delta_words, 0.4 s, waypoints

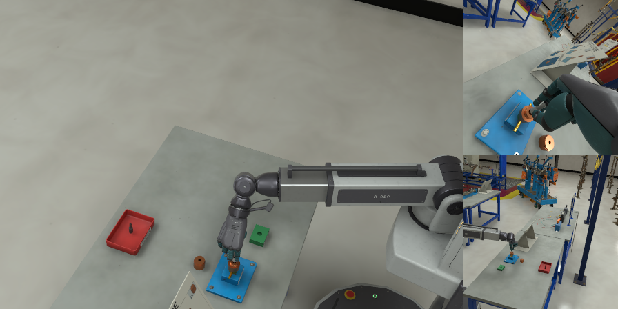R 125 1434 1031, 0 100 0, -25 0 -97, 5, tips 15 37 122, 24 58 122, 6 56 123, -8 28 64, -17 31 56. Camera 2378, 6 70 72, 100 -8 0

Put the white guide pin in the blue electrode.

R right 1 down 10 away 1 close 5t500508497i499496499m500495498r499501499l500500501
